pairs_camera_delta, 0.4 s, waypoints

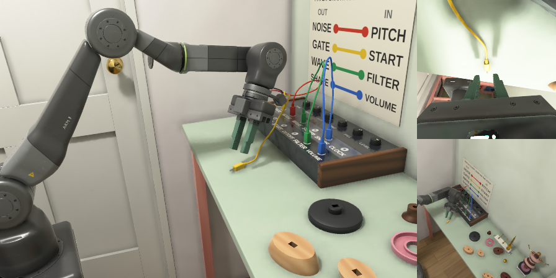R 77 19 844, -29 96 6, 62 23 -75, 28. Base. Camera 401, -8 -92 -38

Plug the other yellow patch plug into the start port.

position x=-1 y=+12 z=-2 rotation rx=-0.6 ry=-2.1 rz=+1.1 | base forward=+0 left=+0 turn_left=+0.0
